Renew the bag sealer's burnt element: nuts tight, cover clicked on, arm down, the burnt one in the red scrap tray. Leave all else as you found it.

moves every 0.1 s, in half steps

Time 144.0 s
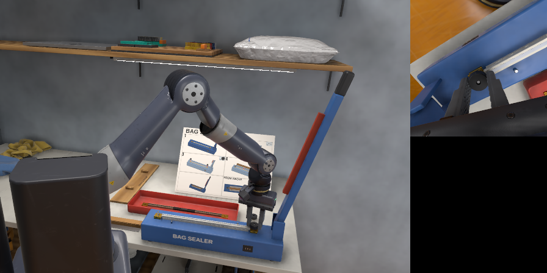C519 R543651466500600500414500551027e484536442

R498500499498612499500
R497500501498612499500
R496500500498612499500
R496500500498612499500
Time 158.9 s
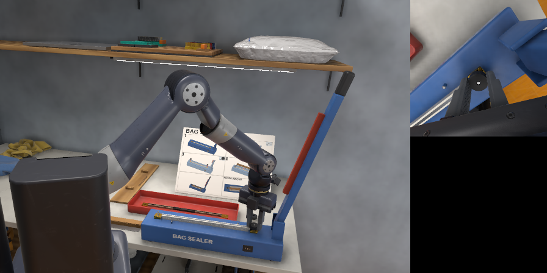C519 R543651466500600500578500438026e485536442

R499498502500546500500
R499498502500528500500
hold
hold
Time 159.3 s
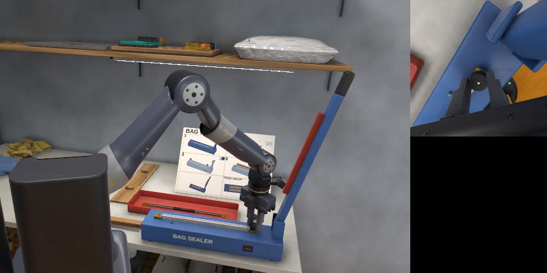C519 R543651466500600499564500423026e485536442

R498498499500500500500
hold
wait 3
R498498499500500500518
hold
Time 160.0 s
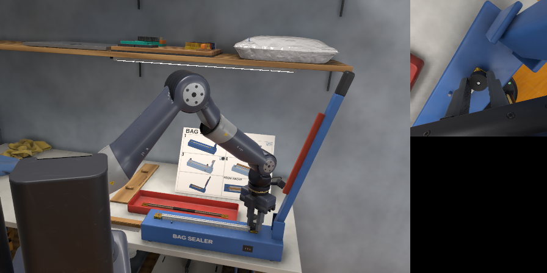C519 R543651466500600500564500423030e485536442

hold
hold
R497496501
R497488501
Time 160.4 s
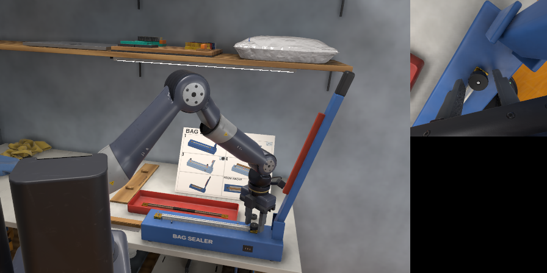C519 R543651466500600499564500423044e484536442

R499476502500496500500
R501468507500484500500
R503468517500470500500
R503480535500454500500
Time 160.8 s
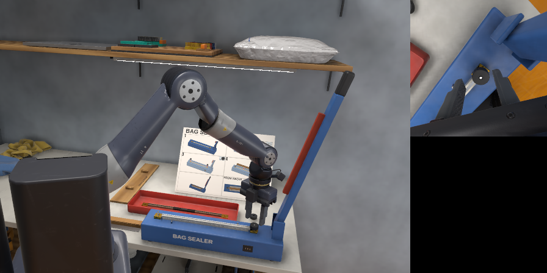C519 R543645468500600499572500431044e482534442

R505496549500438500500
R508506553500422500500
R508510553500408500500
R508514548502402501500
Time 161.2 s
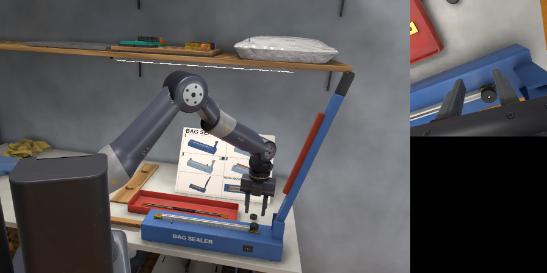C519 R545646479500600499598500482044e484538448

R508514544502400501500
R506514538500400500500
R506514538500398500500
R506516538502398501500
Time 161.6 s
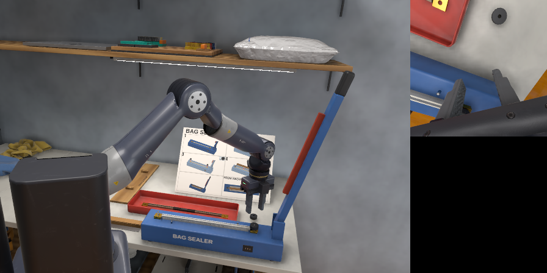C519 R547649488500600499583501556044e486544453

R505516540502400501500
R507518541500400500500
R508520544500400500500
R508522548502406501500
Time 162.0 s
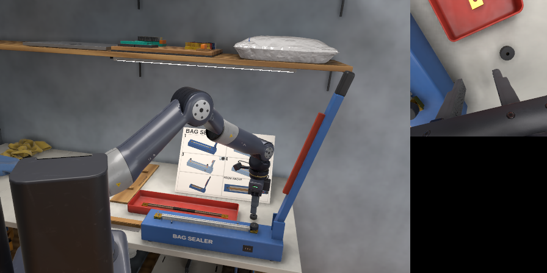C519 R549654498500600499521501598044e488551459

R508522551502416501500
R508522548500432500500
R506522543500448500500
R505516531500466500500
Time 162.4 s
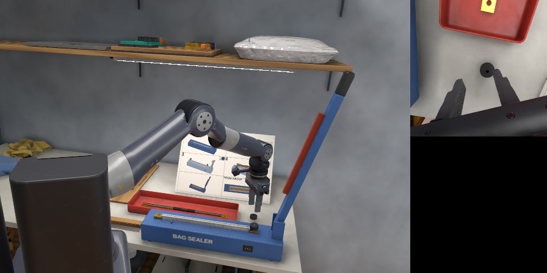C519 R551659508500600499469501595044e490561465

R501508521501480498500
R500502509
R500500500500498500500
R499498497
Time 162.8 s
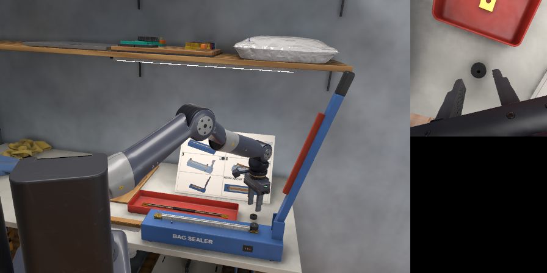C519 R551660511500600499460501592044e490563466

hold
R498500499501500498494
R498506499
R500516500
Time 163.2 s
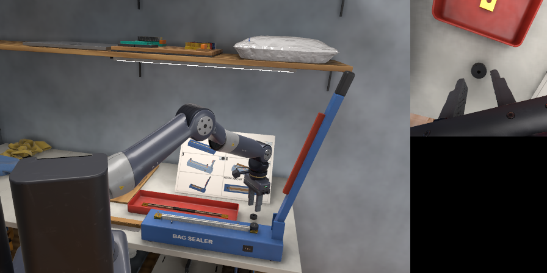C519 R551661511501600499460501591038e490563466

R500528500502502501500
R500534500
R501532498
R500526500
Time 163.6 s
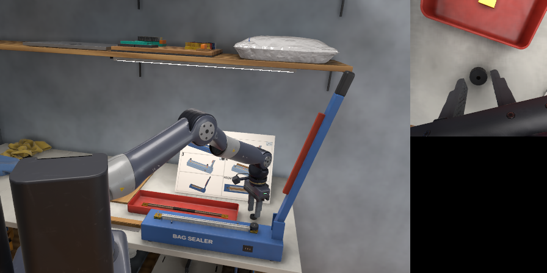C519 R551668511500600500460500592038e492568467

R498520499
R498512499
R498504499
hold
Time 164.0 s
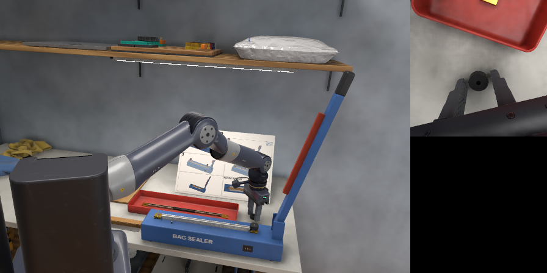C519 R551671512500600500460500592038e492570468

hold
R498498499500500500462
hold
hold
hold
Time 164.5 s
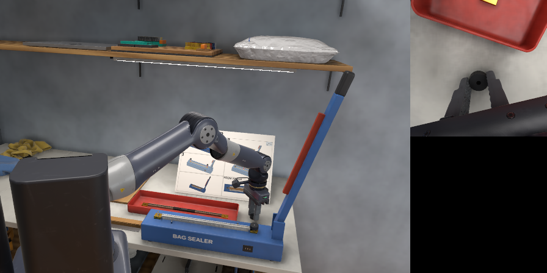C519 R551671512500600500460500592026e492570468

R498496499
R498488499500498500500
R491474496500492500500
R476460490500482500500
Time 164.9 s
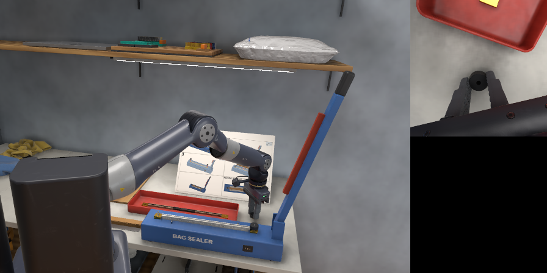C519 R551669511500600500458500591026e492568467

R456450485500470500500
R433446478500456500500
R417448473500444500500
R411452472499432502500
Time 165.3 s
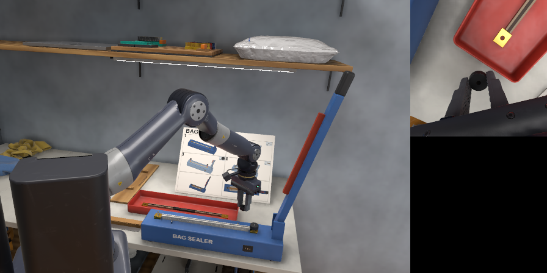C519 R538658507501600500431500573026e483550464

R412458470497420501500
R412462470497410501500
R414464471499406502500
R420470472499404502500
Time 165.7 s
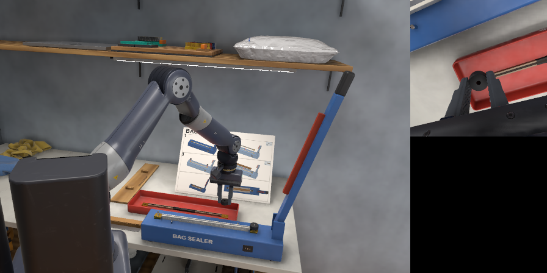C519 R519649501501600500401501516026e471534459

R422472473499402502500
R423474476499402502500
R423474476499402502500
R419474474499402502500
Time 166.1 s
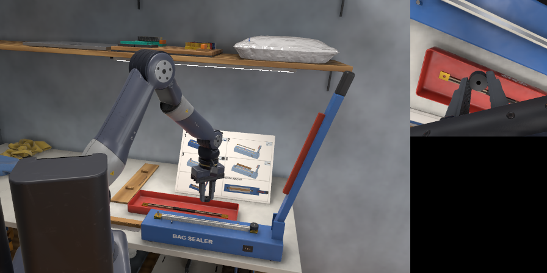C519 R502644495501600499417500444026e460524453

R416476472500406500500
R412476470500410500500
R409478469499416502500
R405480467499428502500
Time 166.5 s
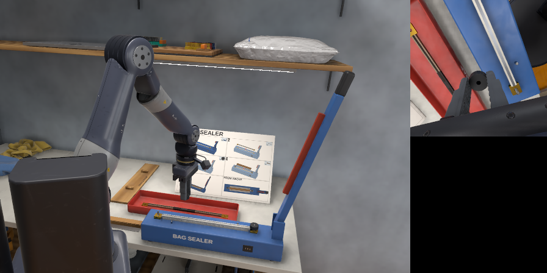C519 R482639489501600499472500404026e447516446

R407482468499440502500
R419490474499456502500
R436498480499468502500
R460504487499480502500
